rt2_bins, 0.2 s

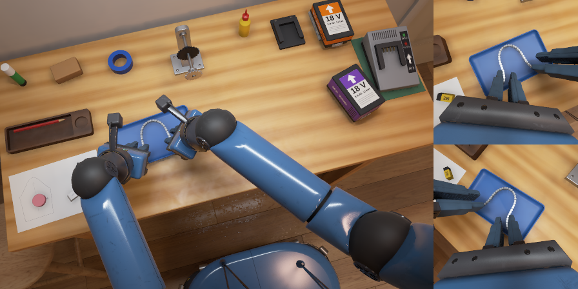R 534 152 56, 32 38 -87, 76 -65 0, 15. L 527 235 54, 44 -24 -87, -47 -88 0, 16. Camera 258 114 851, 28 -7 -96, -25 -97 -1

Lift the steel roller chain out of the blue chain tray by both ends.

0 128 128 126 128 128 127 214 128 128 126 128 128 128 212
